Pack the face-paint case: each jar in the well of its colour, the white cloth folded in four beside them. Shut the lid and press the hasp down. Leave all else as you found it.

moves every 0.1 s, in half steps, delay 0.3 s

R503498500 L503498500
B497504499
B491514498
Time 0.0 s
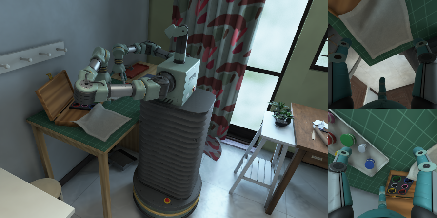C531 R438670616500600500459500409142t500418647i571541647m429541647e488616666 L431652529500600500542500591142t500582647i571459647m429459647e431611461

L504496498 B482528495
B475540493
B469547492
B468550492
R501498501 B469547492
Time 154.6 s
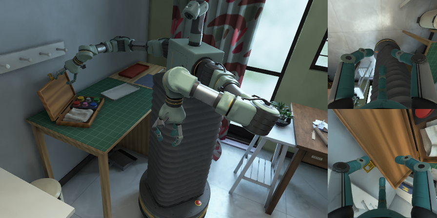C531 R361644563432573502534534412068t500458646i536520646m464521646e443601618 L522629412500600500400500494048t500532646i528484647m472484647e587585390

R422514505
R407518504
R405526505
R418536503500498500500
R452546502
R490550502
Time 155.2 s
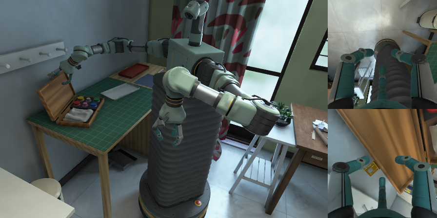C531 R351646563432573502534534412068t500458646i536520646m464521646e441602613 L522629412500600500400500494048t500532646i528484647m472484647e587585390

R531530502e508512515
R560506503
R582486502500502500500
R599478502500502497500
R612478500498502493500
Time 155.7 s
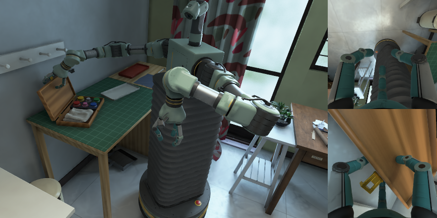C531 R342654563432574501535534413068t500458646i537521646m464521646e439606605 L522629412500600500400500494048t500532646i528484647m472484647e587585390

R620484499498500490500
R625492501500500489500
R625502501500500489500
R622512501500500489500
R617522499500500489500e517492532
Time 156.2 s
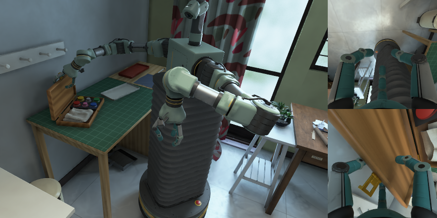C531 R357652563433574502535534413068t500458646i537521646m464521646e443603617 L522629412500600500400500494048t500532646i528484647m472484647e587584390

R605526499500500489500e512494522
R585526499500500489500e508490515
R557518501e505494510
R531510502i499500500
hold
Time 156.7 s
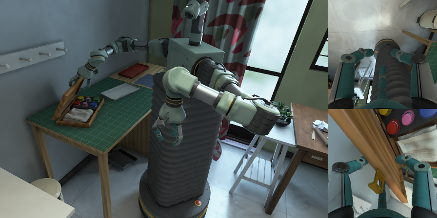C531 R383654562439579501537531412068t500458646i537521646m464521646e447602626 L522629412500600500400500494048t500532646i528484647m472484647e587584390

hold
Ri498499500
hold
Ri497499500
hold
hold
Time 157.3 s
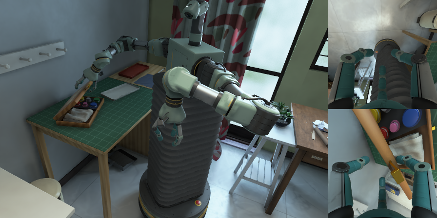C531 R390657562442581501538529412069t500458646i537521647m464521646e448601627 L522629412500600500400500494048t500532646i528484647m472484647e587585390

R500494500
Ri497499500
hold
R503496500
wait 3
R497494492t500492500i505504500m493505500
R492492482t500483500i515510499m485509500
R489492471t500476500i525516498m479512500
R490496464t500480500i529517497m480511500
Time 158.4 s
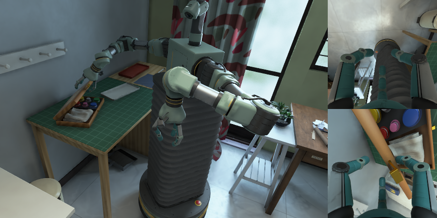C531 R390657562442581501538529412068t500458646i536521647m464521646e448601627 L522629412500600500400500494048t500532646i528484647m472484647e587585390

R494504462t500485500i524514496
R500512465500500497500t500493500i515508497
R507526474500500494500
R515542484500500489500i497498501
R520558494500500489500i491494503
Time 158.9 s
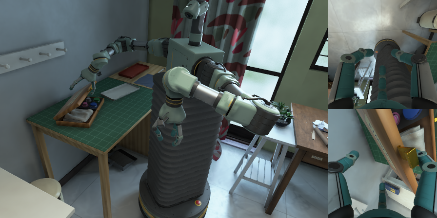C531 R388656557442581501539529412127t500432647i567540645m441534647e445601622 L522629412500600500400500494048t500532646i528484647m472484647e587585390

R521568498499500486500i489493503e500526489
R521576501501500487500i491495503
R521578501501500487500
R520578502500500489500
R518574501i499499500
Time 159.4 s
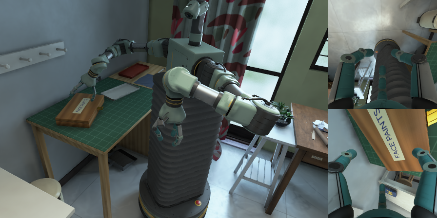C531 R390665553447585501540527412130t500429647i567539645m439535647e444605619 L522629412500600500400500494048t500532646i528484647m472484647e587585390

R516564501500500494500
R513550501
R514534502
R514534505i502503500
R512534505i506505500
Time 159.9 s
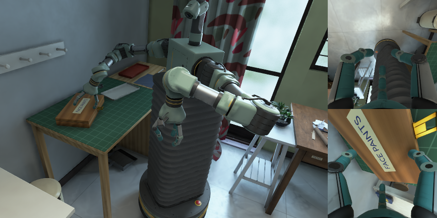C531 R394680553453588501542524412126t500429647i561535647m439535647e445612617 L522629412500600500400500494048t500532646i528484647m472484647e587584390

R512534505500500503500i510508500
R514538505500500503500i513511500
R519540506500502503500i516514499
R527540506501502501500i520517498
R536538506501502501500i525520496
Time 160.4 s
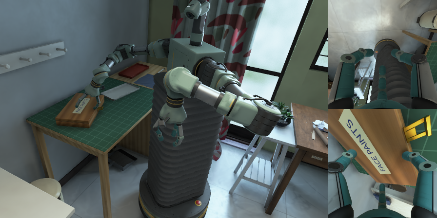C531 R397682552456590501543522412117t500429647i551527647m439535647e445613616 L523629412500600500400500495048t500532646i528484647m472484647e587584390

R548532507501500499500i531524495
R561524507501500496500i537528492
R574516511501500493500i544532490
R581508518501502490500i548533487e509496519
R569480528500502494500i505502497
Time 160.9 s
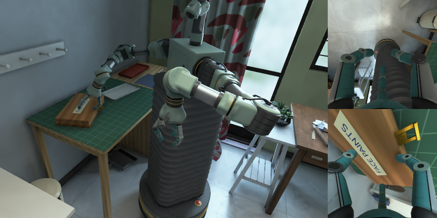C531 R400683552457590500543521412107t500429647i538519648m439535647e446614617 L522629412500600500400500494048t500532646i528484647m472484647e587584390

R567474540500500492500i487489505
R561476546500500492500i483486508
R551480545i489491504
R535486533500500494500i494496502
R521492519
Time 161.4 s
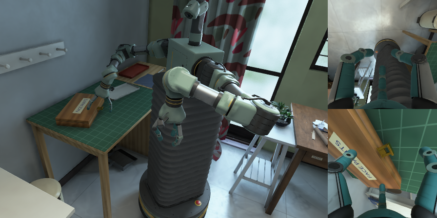C531 R414684555463593501544518412136t500429647i573545642m439535647e448613622 L522629412500600500400500494048t500532646i528484647m472484647e587584390

hold
hold
hold
R501498501t500502500i497498500m504498500
R501500501t500503500i496498500
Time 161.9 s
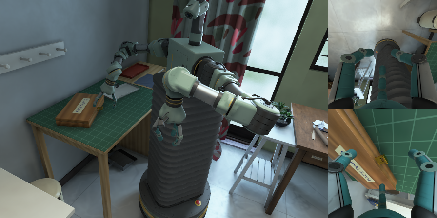C531 R421682561466594501545517412126t500429647i562536647m439535647e451610628 L522629412500600500400500494048t500532646i528484647m472484647e587584390

Rt500503500i496498500m504498500
R500502500t500503500i496498500m504498500
Rt500503500i496498500m504498500
R500502500500500497500i496498500m504498500
R501502501t500503500i496497500m504498500
Rt500503500i496497500m504497500
